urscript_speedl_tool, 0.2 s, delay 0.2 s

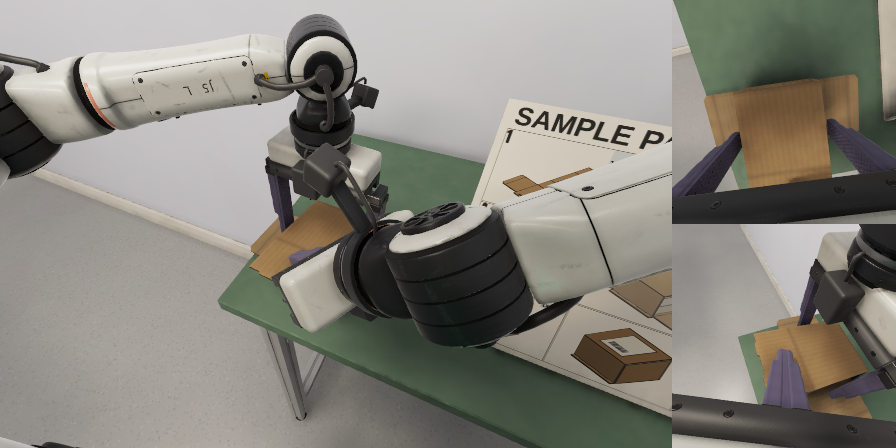R -44 327 249, -42 71 57, 80 0 60, 0. L -15 367 318, 0 100 0, 88 0 -47, 128. Base. Head 14 46. Camera 427, 0 72 69, 100 0 0

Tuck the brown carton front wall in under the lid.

speedl(in_tool([0.000, 0.000, 0.000, 0.00, 0.00, 0.00]), a=5) # right
rq_move(255) # right
speedl(in_tool([0.000, 0.000, 0.000, 0.00, 0.00, 0.00]), a=5) # left
rq_move(54) # left
set_base([0.000, 0.000, 0.00])
set_head([0.00, 0.00])
